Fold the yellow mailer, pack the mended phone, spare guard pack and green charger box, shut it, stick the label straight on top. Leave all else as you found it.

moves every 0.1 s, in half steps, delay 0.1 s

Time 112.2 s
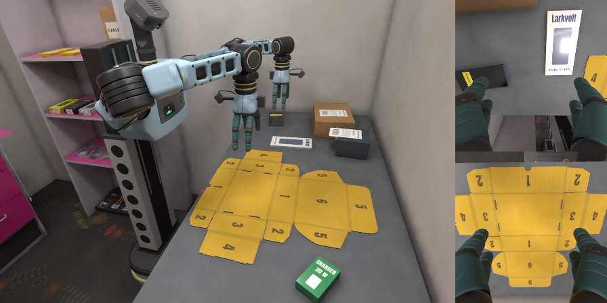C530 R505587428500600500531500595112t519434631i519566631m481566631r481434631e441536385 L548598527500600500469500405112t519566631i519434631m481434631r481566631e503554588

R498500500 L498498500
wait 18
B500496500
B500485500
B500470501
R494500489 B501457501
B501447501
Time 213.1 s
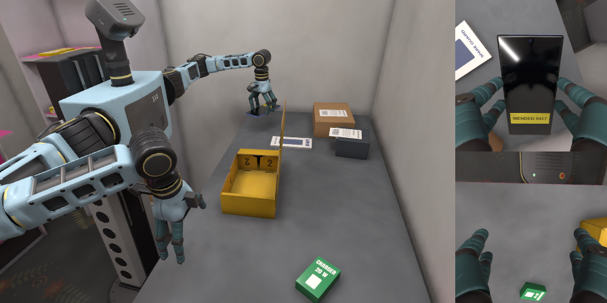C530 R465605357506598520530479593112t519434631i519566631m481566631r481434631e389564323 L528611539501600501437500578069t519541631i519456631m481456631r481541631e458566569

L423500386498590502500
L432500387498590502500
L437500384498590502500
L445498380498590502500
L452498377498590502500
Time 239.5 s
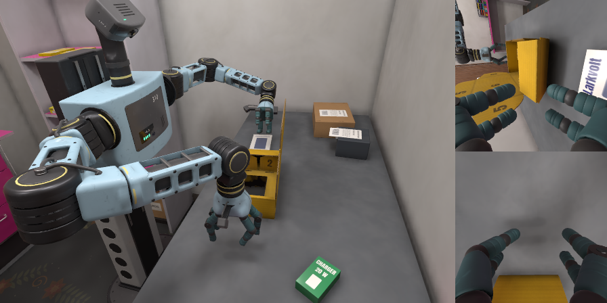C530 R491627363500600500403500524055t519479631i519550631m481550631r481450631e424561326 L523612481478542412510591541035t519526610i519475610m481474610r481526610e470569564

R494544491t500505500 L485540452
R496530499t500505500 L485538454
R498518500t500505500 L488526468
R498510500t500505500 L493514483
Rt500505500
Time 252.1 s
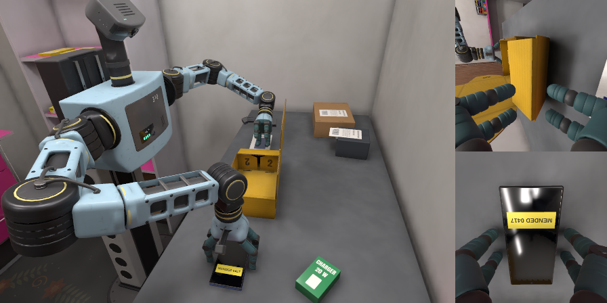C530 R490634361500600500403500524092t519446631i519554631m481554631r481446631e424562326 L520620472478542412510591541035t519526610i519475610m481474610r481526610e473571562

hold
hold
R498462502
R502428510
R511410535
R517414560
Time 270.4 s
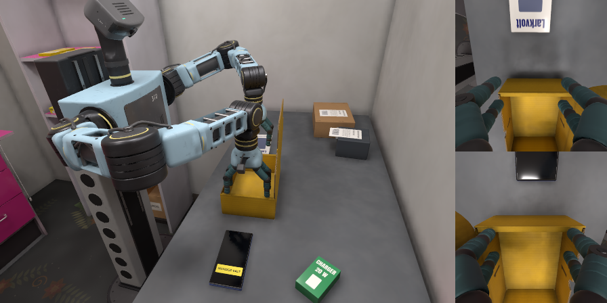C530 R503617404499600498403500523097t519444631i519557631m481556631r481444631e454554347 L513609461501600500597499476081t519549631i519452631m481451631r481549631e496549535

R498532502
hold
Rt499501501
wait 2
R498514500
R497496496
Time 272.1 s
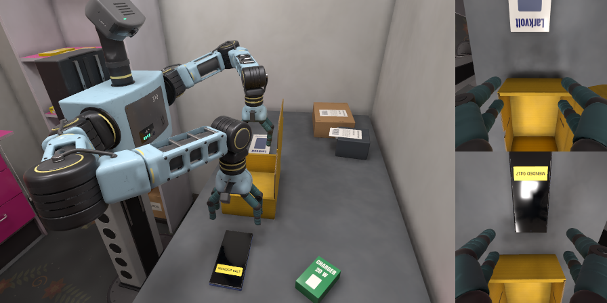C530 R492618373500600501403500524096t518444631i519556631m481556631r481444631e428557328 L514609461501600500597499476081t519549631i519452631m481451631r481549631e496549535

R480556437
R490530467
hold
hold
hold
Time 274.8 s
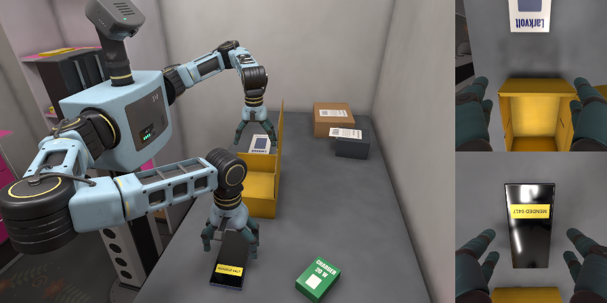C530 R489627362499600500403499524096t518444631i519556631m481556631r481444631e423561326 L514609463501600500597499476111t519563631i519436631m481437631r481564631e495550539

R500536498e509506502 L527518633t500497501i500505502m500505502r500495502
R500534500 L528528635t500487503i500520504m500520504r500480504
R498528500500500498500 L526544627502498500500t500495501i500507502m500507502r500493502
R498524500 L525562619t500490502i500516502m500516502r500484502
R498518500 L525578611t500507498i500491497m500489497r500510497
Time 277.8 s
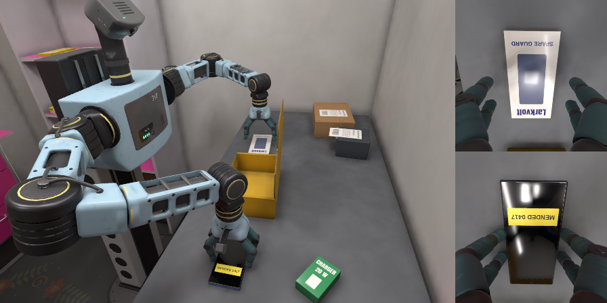C530 R490635362500600500403500525070t519459631i519546631m481545631r481458631e425563326 L523626503501600500597499477103t519560631i519441631m481440631r481560631e474563562

R498502498
R498486498
R498444498
R496398501
R496374513
R493376528
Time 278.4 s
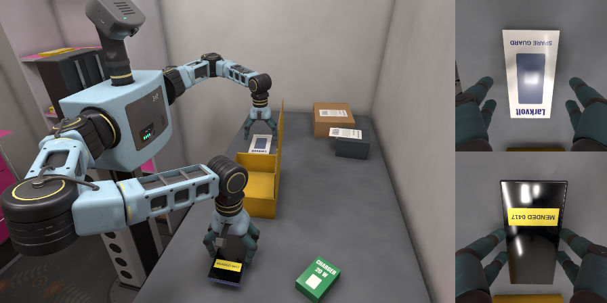C530 R490625362500600500403500525070t519460631i519545631m481545631r481459631e423559326 L523626503501600500597499477103t519560631i519441631m481440631r481560631e474563562

R492392563e523458514
R489410594e541454523
R490430620e559454534
R493446634e573458543
R499464636e583464553
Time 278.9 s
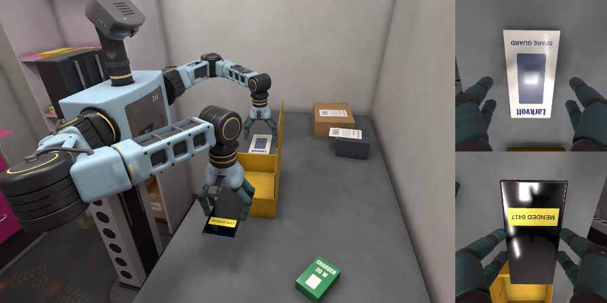C530 R489605378500600500403500525070t519460631i519545631m481545631r481459631e431550331 L523626503501600500597499477103t519560631i519441631m481440631r481560631e474564562

R511480634e589470562
R528494629e593478574
R545506622502498500500e595488584
R564522620e595500594
R575538618
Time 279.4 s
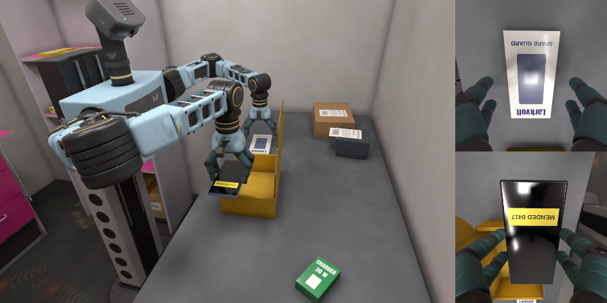C530 R494603406500600499403500524070t519460631i519545631m481545631r481459631e451546346 L523626503501600500597499477103t519560631i519441631m481440631r481560631e474564562

R578550611
R571554596
R549540564
hold
R506506511
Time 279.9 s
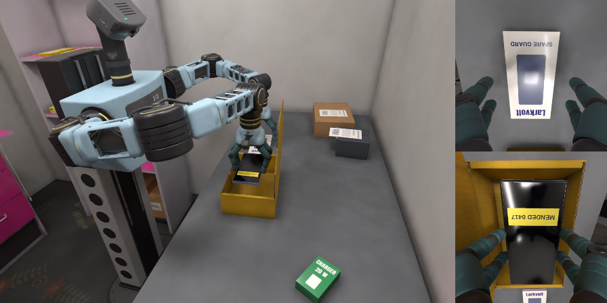C530 R508612425499600499403499524070t519460631i519545631m481545631r481459631e463550363 L523626503501600500597499477103t519560631i519441631m481440631r481560631e474564562

hold
hold
hold
R498512498
R498528498
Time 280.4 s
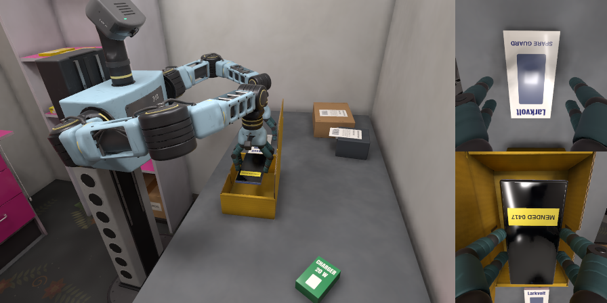C530 R509613426500600500403500524070t519460631i519545631m481545631r481459631e464551365 L523626503501600500597499477103t519560631i519441631m481440631r481560631e474564562

R498554498
R498574498
R496584499
R496580499
R496562499
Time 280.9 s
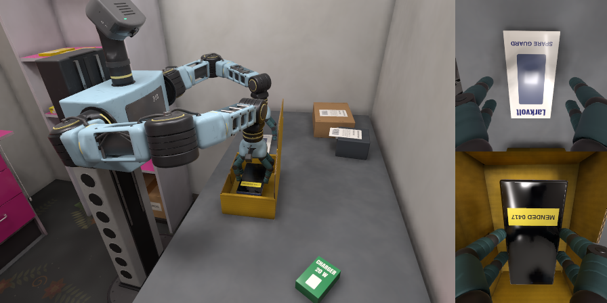C530 R509626426500600500403500524070t519460631i519545631m481545631r481459631e465558365 L523626503501600500597499477103t519560631i519441631m481440631r481560631e474564562

R498542498
R498524498
R498512498
hold
hold
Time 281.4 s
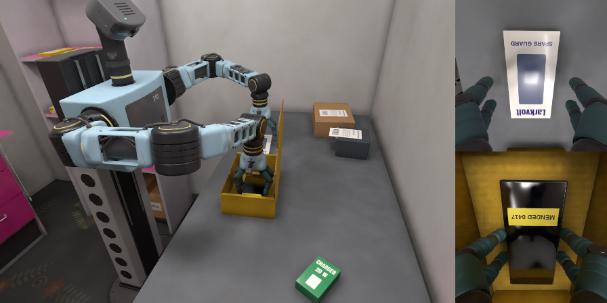C530 R509634426500600500403500524070t519460631i519545631m481545631r481459631e466561365 L523626503501600500597499477103t519560631i519441631m481440631r481560631e474564562

R498498498t500517498i500473497m500474497r500522498
R498494498t500506500i500491500m500491500r500507500
Rt500499500i500501500m500501500r500499500
Rt500497500i500503500m500503500r500497500
R498496500t500495500i500505500m500505500r500495500
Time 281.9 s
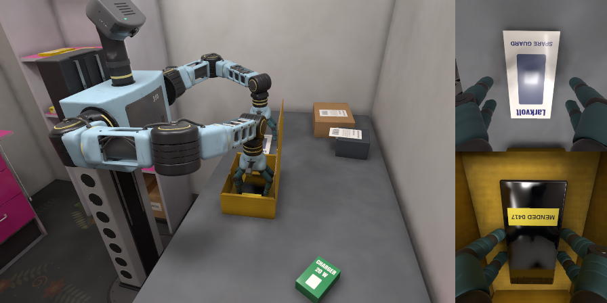C530 R509634426500600500403500524074t519457631i519548631m481547631r481456631e466560365 L523626503501600500597499477103t519560631i519441631m481440631r481560631e474564562

Rt500488500i500510500m500510500r500490500
Rt500491500i500507500m500507500
Ri500502500m500502500r500495500
Ri500498500
hold
hold
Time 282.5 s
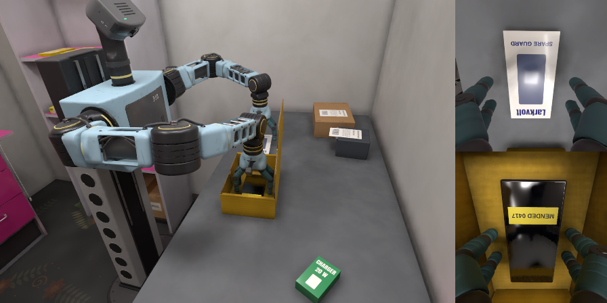C530 R509634426500600500403500524089t519447631i519553631m481553631r481448631e466560365 L523626503501600500597499477103t519560631i519441631m481440631r481560631e474564562

hold
Rt499500500
R495498497
hold
hold
R498500498
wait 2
R498450498
R495404495502502500500
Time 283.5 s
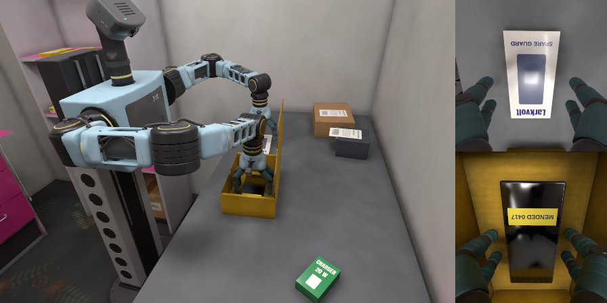C530 R509634426500600500403500524089t518447631i519553631m481553631r481448631e466560365 L523626503501600500597499477103t519560631i519441631m481440631r481560631e474564562

R484380483506510497500
R467388464511524494500
R443408435519542490500e428456400
R426426410524556485500e397468373
R421444393530564484500e368486364
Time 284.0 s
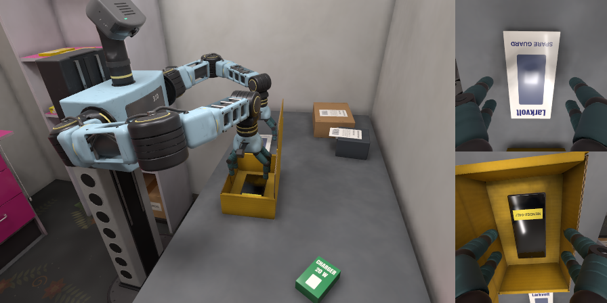C530 R503612419505600507408502539089t518447631i519553631m481553631r481448631e454549349 L523626503501600500597499477103t519560631i519441631m481440631r481560631e474564562

R427458386530562484500
R449474383
R476488382504512499500
R504504383493488505500
R529514383489480508500
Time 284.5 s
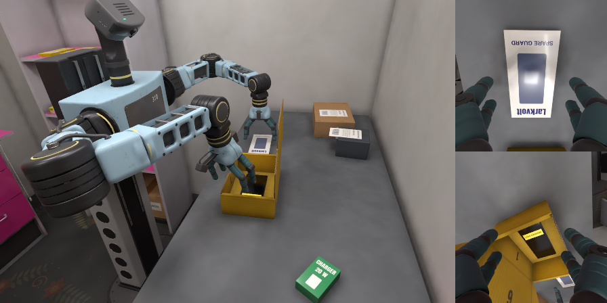C530 R493605395517597517424502565089t518447631i519553631m481553631r481448631e430552329 L523626503501600500597499477103t519560631i519441631m481440631r481560631e474564562

R551522382493488505500 L498510500
R567526383500502502500 L496520501
R584528384504512497500e508516500 L496528501
R595530386505518495500e524514508 L496530501
R602530391505518493500e538512515 L498530500
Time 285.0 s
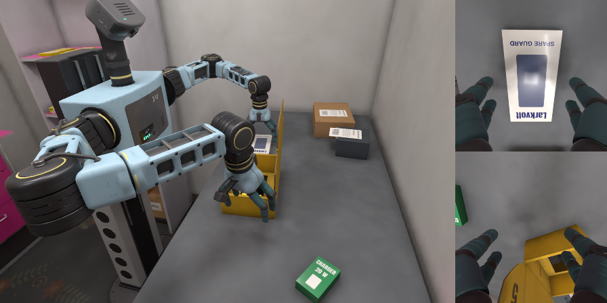C530 R504609374514598517421501561089t518447631i519553631m481553631r481448631e429556328 L523629503501600500597499477103t519560631i519441631m481440631r481560631e474564562

R602530395507518493500 L498528500
R603530397507520493500 L498526500e505498495
R599532400507520493500 L498522500e505498495
R585546413505518493500 Le504496497
R566558430503514495500 L498506500
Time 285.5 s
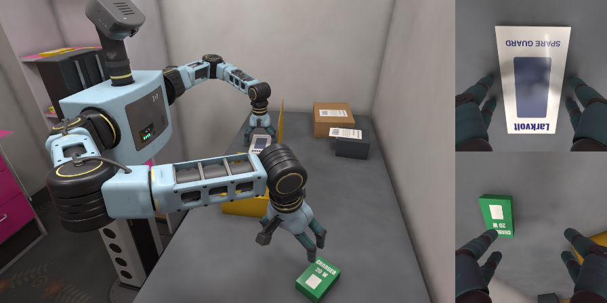C530 R528616350520596521430499572089t518447631i519553631m481553631r481448631e442560335 L523635503501600500597499477103t519560631i519440631m481440631r481560631e475564561

R540548456
hold
hold
hold
hold
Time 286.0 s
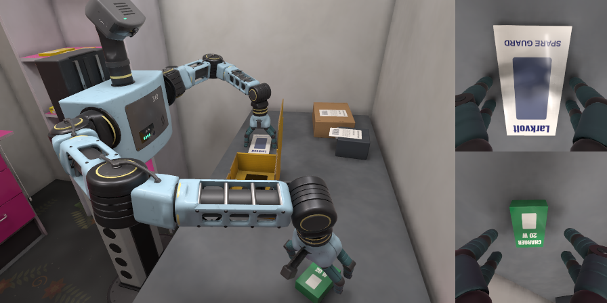C530 R535623342522595521434499575089t518447631i519553631m481553631r481448631e447564338 L523635503501600500597499477104t519560631i519440631m481439631r481560631e475564561

Lm500501501
hold
R500498502 Lt500501500
Lt500501499
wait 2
Lm500502500
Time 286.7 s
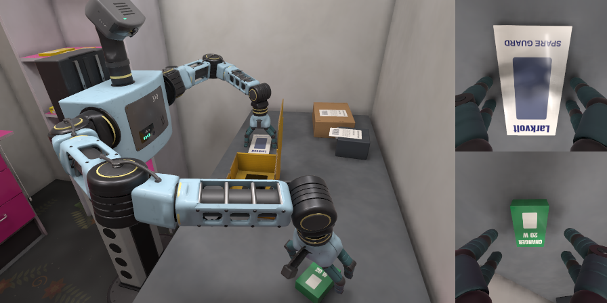C530 R536623343523595521434499575089t518447631i519553631m481553631r481448631e447564339 L523635503500600500597500477105t519561631i519440631m481440631r481560631e475564561

Lt500500501
hold
Lt500494501i500505500m500506500r500495500
Lt500495500
Lr500495500
Lt500496500i500506500m500506500r500495500
Lt500495500i500506500m500507500r500495500
Lt500495500i500506500r500494500
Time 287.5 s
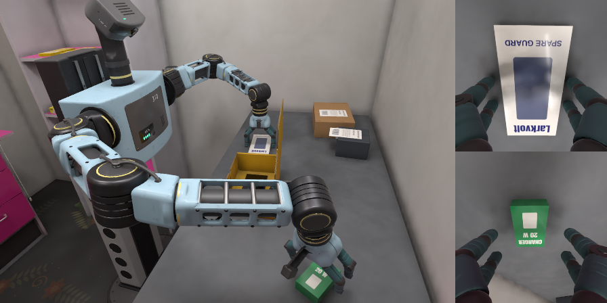C530 R536623343523595521434499575089t518447631i519553631m481553631r481448631e447564339 L523635503501600500597499477095t519555631i519443631m481444630r481555631e475564561

Lt500495500i500507501m500507501r500494500
Lt500495500i500507501m500508501r500494500
Lt500494500i500507501r500494500
Lt500494501m500507501r500494501
Lt500494500i500506500m500507500r500494500
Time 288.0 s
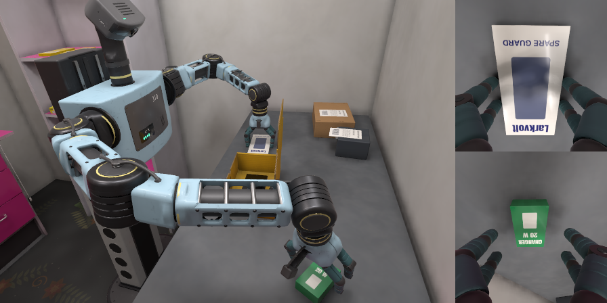C530 R536623343523595521434499575089t518447631i519553631m481553631r481448631e447564339 L523635503500600500597500477084t519548631i519448631m481449630r481549631e475564561

Lt500494500i500506500m500502500r500494500
Lt500498500i500504501m500505501r500496501
Lt500494501i500512502m500513502r500490501
Lt500490500i500519501m500520501r500483500
Lt500489500i500521500m500521500r500481499
L498504502t500489500
R500500502 L500496502
L498480500i500519500
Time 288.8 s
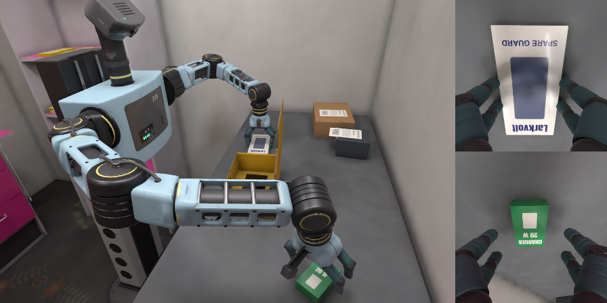C530 R536623342523595521434499575089t518447631i519553631m481553631r481448631e447564339 L523635503500600500597500477077t519545631i519451631m481451631r481545631e475564561

L498440500
L496398499
L490378492
L483380477
L468398449
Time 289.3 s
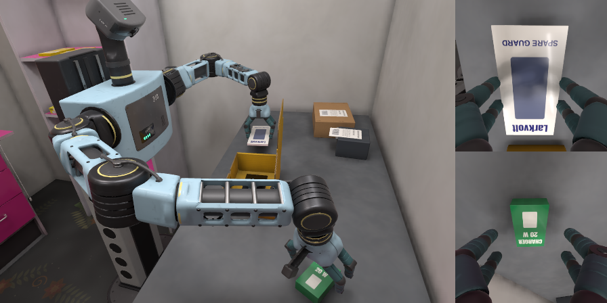C530 R536623343523595521434499575089t518447631i519553631m481553631r481448631e447564339 L522619502501600500597499477077t519545631i519451631m481452631r481545631e474562562

L451416422e537460471
L438434398e551452456
L431446385e560444440
L434462378
L442476379
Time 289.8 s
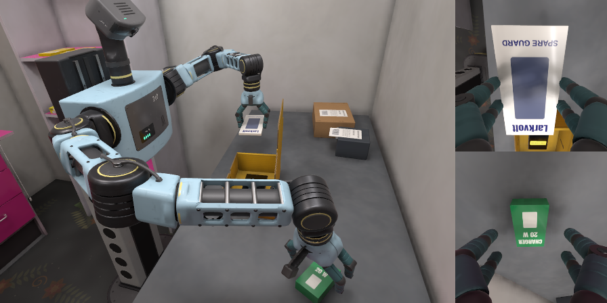C530 R536623343522595521434499575089t518447631i519553631m481553631r481448631e447564339 L513604487502600501597499477077t519545631i519451631m481452631r481545631e481555556

L456490374
L469498369e566458388
L481508367e560464379
L493516367498502500500e553476374
L503530363e546488367
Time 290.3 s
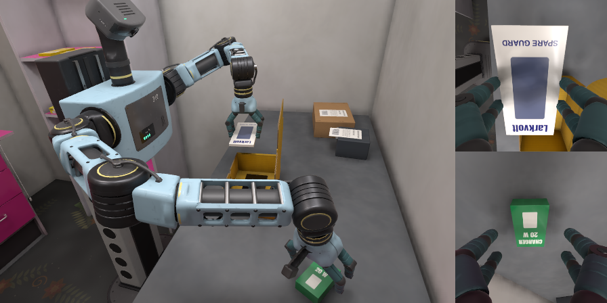C530 R536623343523595521434499575089t518447631i519553631m481553631r481448631e447564339 L505602457501600501597499477077t519545631i519451631m481452631r481545631e497544530

L512540357
L515548363
L513550377
L507536417
L500520459
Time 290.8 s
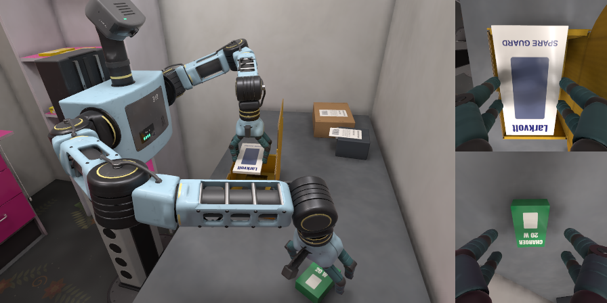C530 R536623342523595521434499575089t518447631i519553631m481553631r481448631e447564339 L508611429500600502597500476077t519545631i519451631m481452631r481545631e504546503

hold
hold
hold
L500500500498500500500
L500506500
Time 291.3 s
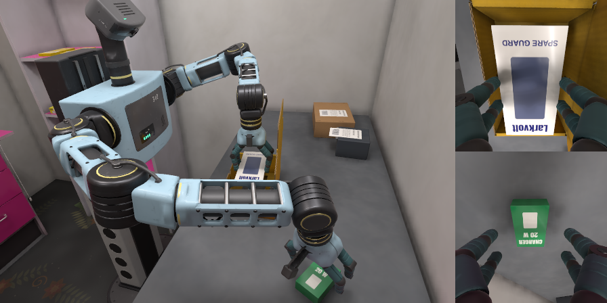C530 R536623343523595521434499575089t518447631i519553631m481553631r481448631e447564339 L508612426501600501597499476077t519545631i519451631m481452631r481545631e504547501

L500518502
L498542502e503512493
L498566502
L498578502
L498572502
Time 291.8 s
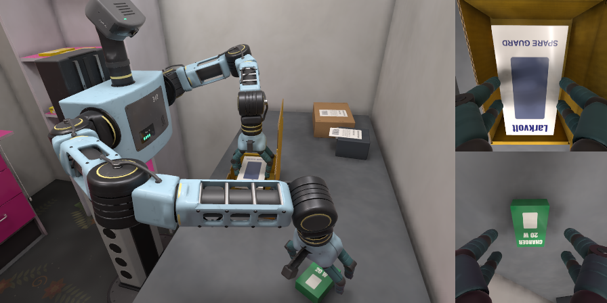C530 R536623342523595521434499575089t518447631i519553631m481553631r481448631e447564339 L509620426501600500597499476077t519545631i519451631m481452631r481545631e505551500

L498556502
L498540502
L498528502
L498518502
hold
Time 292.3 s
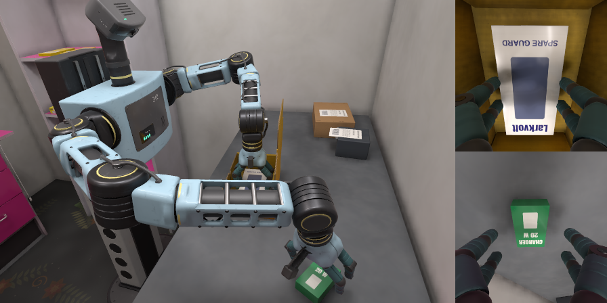C530 R536623342523595521434499575089t518447631i519553631m481553631r481448631e447564339 L509631426501600500597499476077t519545631i519451631m481452631r481545631e506555499

L498504502
hold
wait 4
L499498504
hold
hold
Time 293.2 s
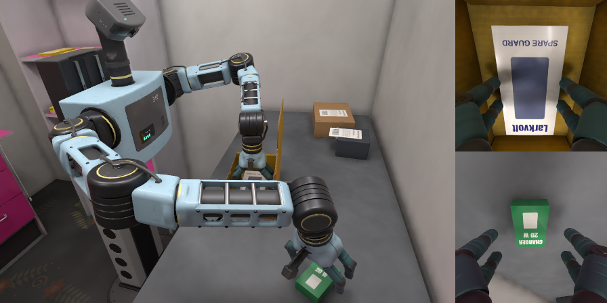C530 R536623342523595521434499575089t518447631i519553631m481553631r481448631e447564339 L509632426501600500597499476077t519545631i519451631m481452631r481545631e506555499

hold
L498496502t500492500i500514500m500514500r500487500
L498492502t500497500i500505500m500505500r500496500
Lt500501500i500499500m500499500r500501500
Lt500503500i500497500m500497500r500503500
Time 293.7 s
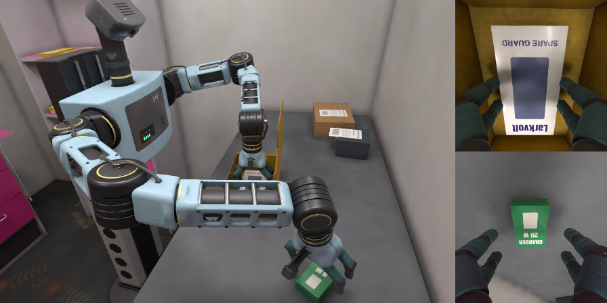C530 R536623342523595521434499575089t518447631i519553631m481553631r481448631e447564339 L509631426501600500597499476079t519546631i519451631m481451631r481546631e506555500

Lt500505500i500495500m500495500r500505500
Lt500511500i500490500m500490500r500511500
Lt500509500i500493500m500493500r500509500
Lt500505500i500498500m500497500r500506500
Lm500501500
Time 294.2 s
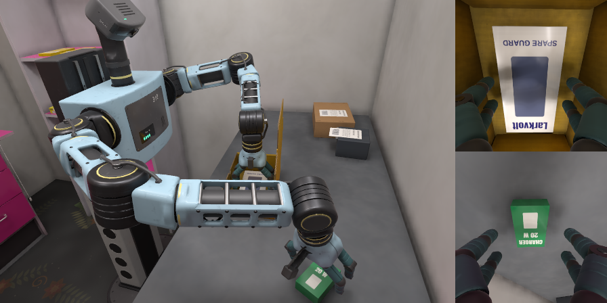C530 R536623342523595521434499575089t518447631i519553631m481553631r481448631e447564339 L509631426501600500597499476098t519557631i519443631m481442631r481557631e506555500

hold
hold
Rt500506500i500495500m500495500r500504500 L498450500e496476501
L498404502e492454510
Rt500506500i500495500m500495500r500504500 L497376505500498500500e488444514
Rt500501500i500499500m500499500r500499500 L491382518500492500500e486448525
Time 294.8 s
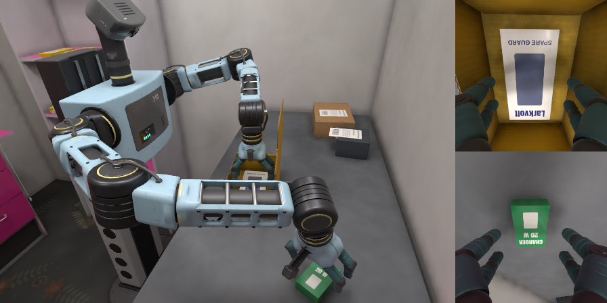C530 R536623342522595521434499575081t518452631i519549631m481549631r481451631e447564339 L509622426501600500597499476097t519557631i519443631m481443631r481557631e505551501

Rt500508500i500489500m500489500r500510500 L480414555499470504500
R498500502t500501500i500498500m500498500r500503500 L468446598495448507500
R498506502 L459474630494430511500
R499514504t500497500 L458490644494424511500e462502654
R498524502 L464498641494418513500
